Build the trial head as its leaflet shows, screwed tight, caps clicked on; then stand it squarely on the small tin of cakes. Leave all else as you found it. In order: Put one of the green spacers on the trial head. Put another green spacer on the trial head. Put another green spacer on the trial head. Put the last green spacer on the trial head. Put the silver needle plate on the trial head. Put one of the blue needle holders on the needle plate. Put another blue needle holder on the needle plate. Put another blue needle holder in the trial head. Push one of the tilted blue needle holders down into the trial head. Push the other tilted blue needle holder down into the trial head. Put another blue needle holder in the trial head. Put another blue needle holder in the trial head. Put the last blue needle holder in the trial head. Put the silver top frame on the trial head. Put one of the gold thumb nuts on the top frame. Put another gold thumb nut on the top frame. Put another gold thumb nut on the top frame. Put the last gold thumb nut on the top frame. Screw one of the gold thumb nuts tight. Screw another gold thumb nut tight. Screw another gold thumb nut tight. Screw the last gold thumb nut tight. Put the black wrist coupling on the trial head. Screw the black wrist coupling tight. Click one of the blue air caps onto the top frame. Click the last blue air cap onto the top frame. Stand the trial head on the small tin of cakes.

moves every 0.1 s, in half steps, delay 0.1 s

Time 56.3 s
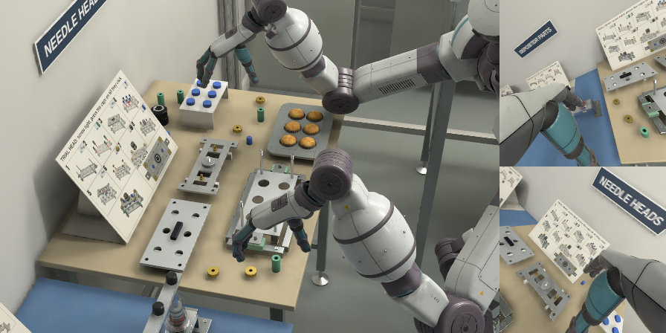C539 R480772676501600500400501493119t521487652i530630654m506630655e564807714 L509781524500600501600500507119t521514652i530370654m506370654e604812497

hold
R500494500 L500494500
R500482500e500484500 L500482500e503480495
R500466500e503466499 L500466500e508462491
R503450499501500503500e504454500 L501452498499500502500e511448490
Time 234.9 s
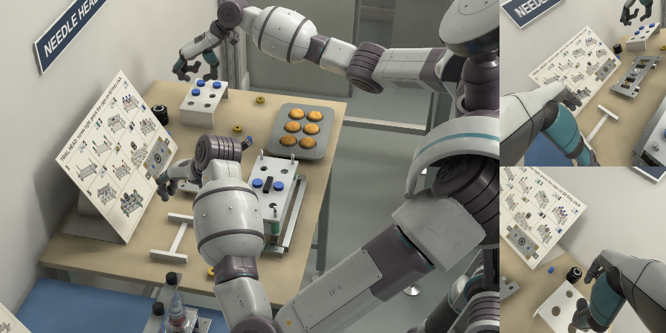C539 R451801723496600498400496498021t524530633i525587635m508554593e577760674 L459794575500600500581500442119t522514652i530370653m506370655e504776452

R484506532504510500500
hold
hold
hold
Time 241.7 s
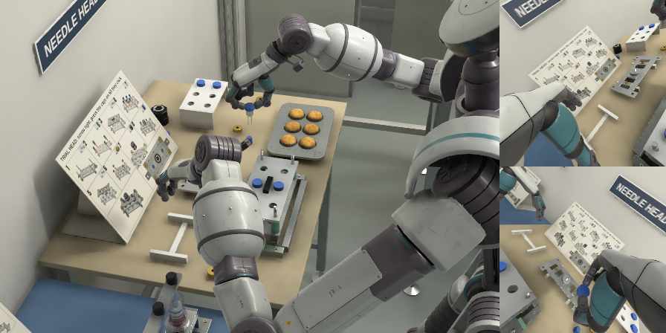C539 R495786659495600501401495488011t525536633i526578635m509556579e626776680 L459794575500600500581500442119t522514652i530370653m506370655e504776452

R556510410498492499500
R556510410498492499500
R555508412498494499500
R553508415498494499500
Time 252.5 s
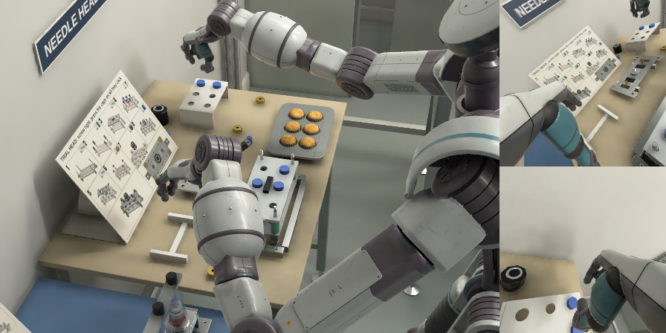C539 R451802744498600504434496575021t524529633i526587635m509554593e571763670 L459794575500600500581500442119t522514652i530370653m506370655e504776452

R501514503500504500500
R502532504500510500500
R504546505499516502500
R506552509500520500500
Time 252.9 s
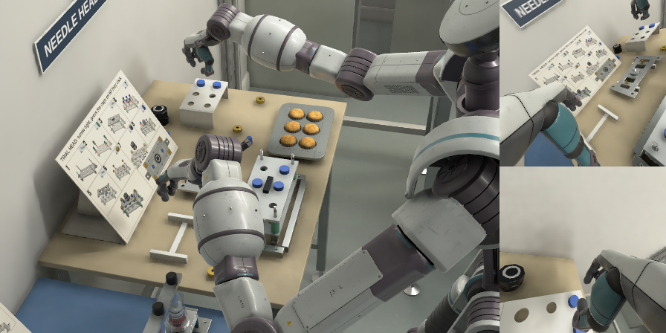C539 R452805744498600504437496578021t524529633i526587635m509554593e571763669 L459794575500600500581500442119t522514652i530370653m506370655e504776452

R506554509500518500500
R502550504500512500500
R502542501500506500500
R502530501
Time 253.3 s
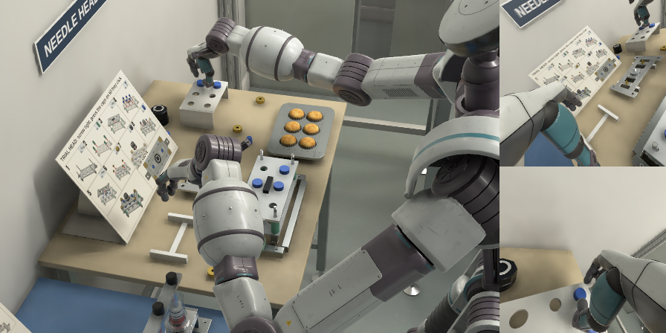C539 R453817746498600503447496585021t524529633i526587635m509554593e569766666 L459794575500600500581500442119t522514652i530370653m506370655e504776452

R502514501
R500504500
hold
hold
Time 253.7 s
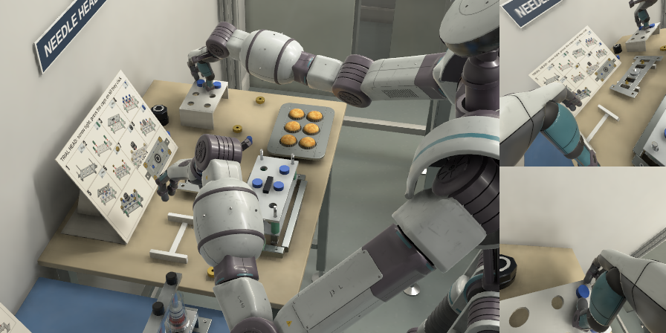C539 R453819746498600503448496585020t524530633i526587635m509554593e569766665 L459794575500600500581500442119t522514652i530370653m506370655e504776452

Ri499500500
hold
Ri500498500
Rt501504501i501495500
hold
R500502500i500495500
Rt500503500i500495500
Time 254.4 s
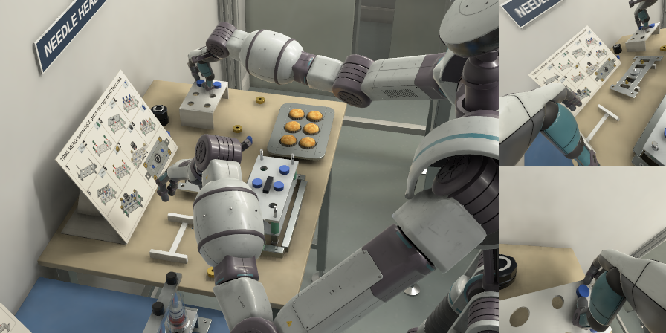C539 R453819746498600503448496585015t524533633i526582635m509554593e569766665 L459794575500600500581500442119t522514652i530370653m506370655e504776452

Ri500495500
Rt500499500i500499500
Rt500500499i500499499m500500499
Rt500502499i500498499m500499496
hold
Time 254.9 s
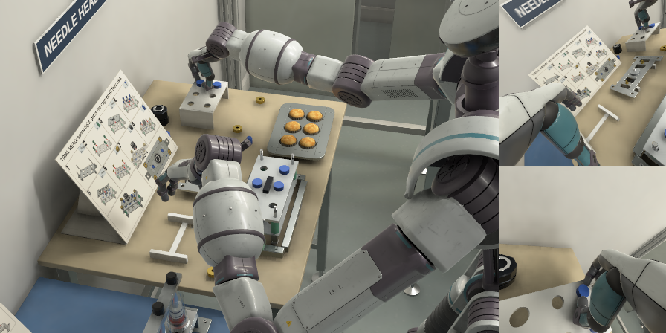C539 R453819746498600503448496585013t524533633i526579635m509554592e569766665 L459794575500600500581500442119t522514652i530370653m506370655e504776452

R500496500t500503500i500497499m500500496
R500490500i500496499m500500496
R499482502t500501500i500497499m500500496
R499478502m500500497
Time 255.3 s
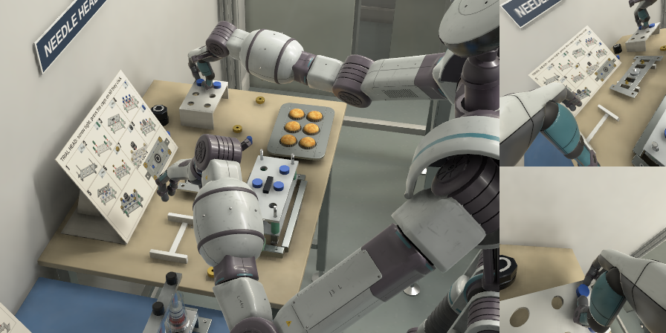C539 R453818746498600503448496585011t524535633i526578635m509554587e569766665 L459794575500600500581500442119t522514652i530370653m506370655e504776452

R500484500m500501498
Rm500501500
hold
hold
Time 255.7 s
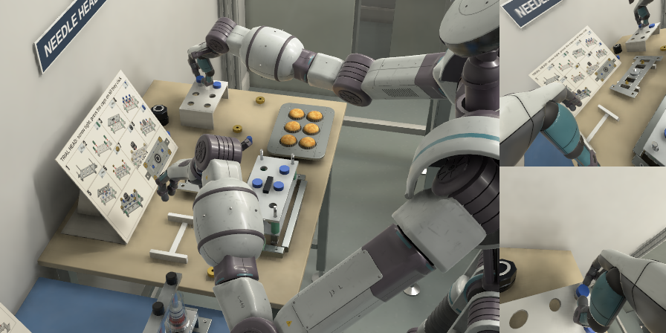C539 R453815746498600503448496585012t524535633i526578635m509555585e569766666 L459794575500600500581500442119t522514652i530370653m506370655e504776452

R500478500
R500454500
R501432498
R505426492500498500500m500500499
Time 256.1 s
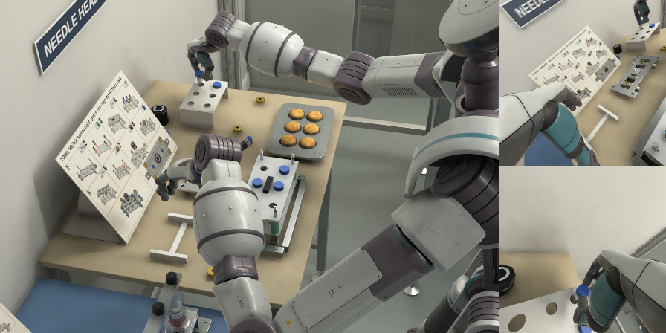C539 R453809746498600504448496585012t524535633i526578635m509555585e569765667 L459794575500600500581500442119t522514652i530370653m506370655e504776452

R513430473500492500500
R521444452501486498500t500502499i500497499m500500498
R532466428501478498500t501503499i501496499m500500498
R539480411498470499500i501495498m500500497
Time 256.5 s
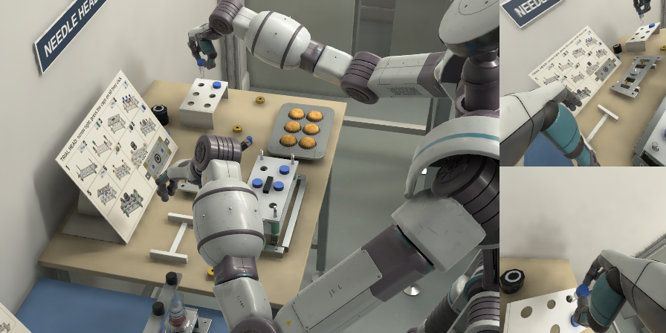C539 R456795738497600505441494581012t524535633i526578635m509555583e575766669 L459794575500600500581500442119t522514652i530370653m506370655e504776452

R543490404498468499500t501504498m500501497e578540512
R542490401498468499500i501495498m500501497
R542492401497468498500
R542494398497468498500t500504498
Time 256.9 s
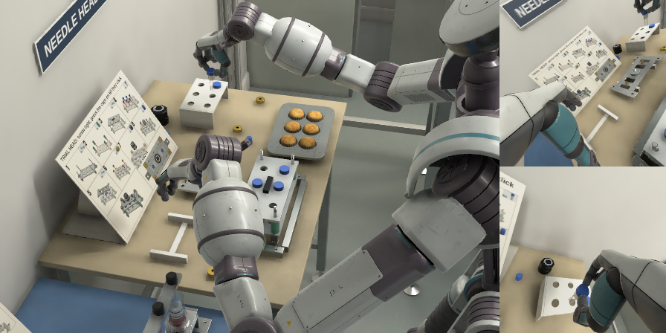C539 R465792717496600505424494565011t525535633i526578635m509556580e591776672 L459794575500600500581500442119t522514652i530370653m506370655e504776452

R541492400496468500500m500500499
R541492400496468500500
R541490400497466498500
R542492398497466498500
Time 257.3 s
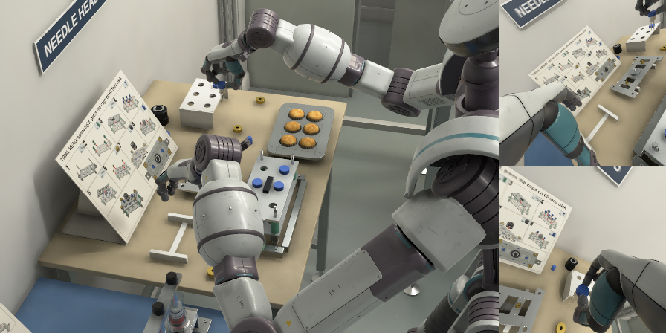C539 R474791695495600503411494545011t525535633i527578635m509556579e604781672 L459794575500600500581500442119t522514652i530370653m506370655e504776452

R541492400498468499500
R542492398498468499500
R542492398497468498500
R541492400497468498500
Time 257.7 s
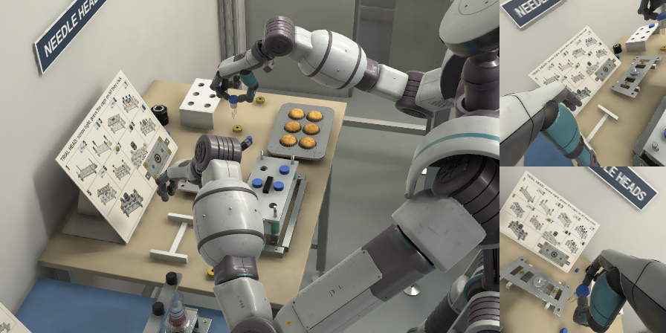C539 R483789673495600503403495522011t525535633i527578635m509556579e614783673 L459794575500600500581500442119t522514652i530370653m506370655e504776452

R541492400497468498500
R540492397497466498500
R540492397498466499500
R542492398498468499500
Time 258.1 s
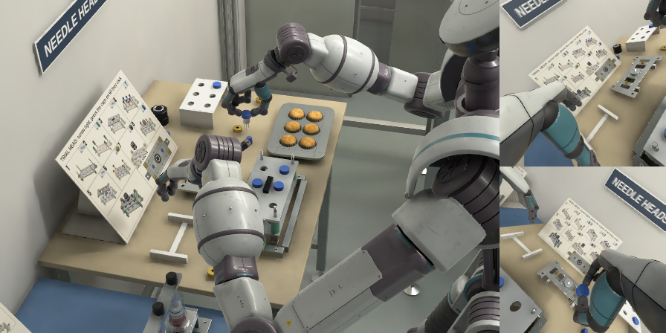C539 R493787651495600501400495498011t525535633i527578635m509556579e620784673 L459794575500600500581500442119t522514652i530370653m506370655e504776452

R541492400497468498500
R537496405497470498500
R527516429498478499500
R515538458498486499500
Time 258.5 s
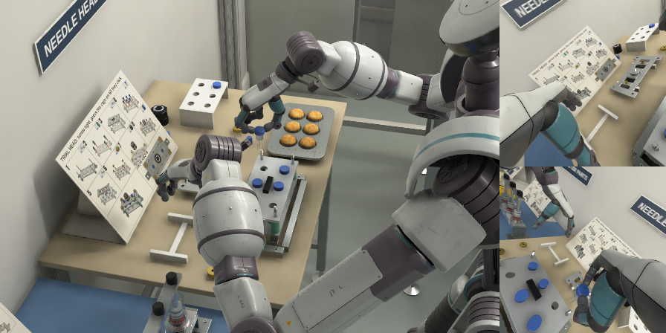C539 R501786630495600500403495477011t525535633i527578635m509556579e623785672 L459794575500600500581500442119t522514652i530370653m506370655e504776452

R506544483t500503499
R502540497498498499500t500501500i500497499
R500526500m500499502
Rm500499503
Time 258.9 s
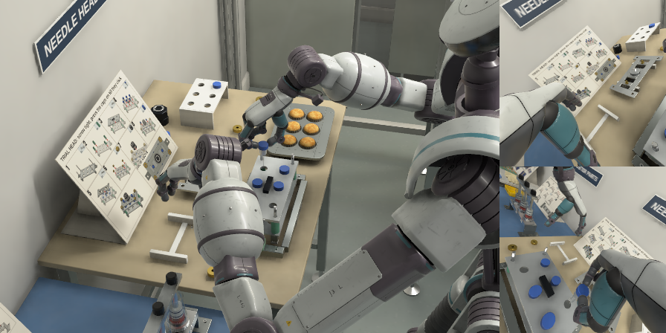C539 R503794627496600500404496473012t525535633i526578635m509556579e626788670 L459794575500600500581500442119t522514652i530370653m506370655e504776452

Rt500501499m500499504
hold
hold
hold
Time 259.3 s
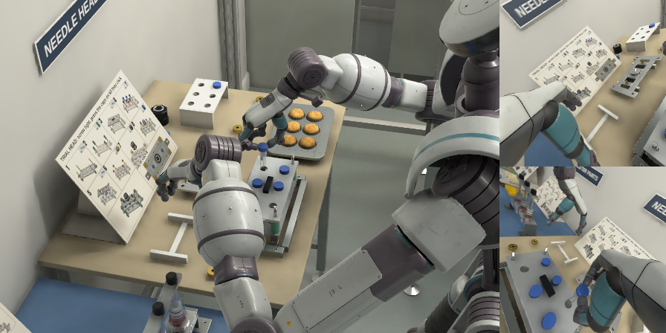C539 R503795627496600499404496473011t525535633i526578635m509555583e627788670 L459794575500600500581500442119t522514652i530370653m506370655e504776452

hold
R502502501
R502506504
R502508504
R502510504
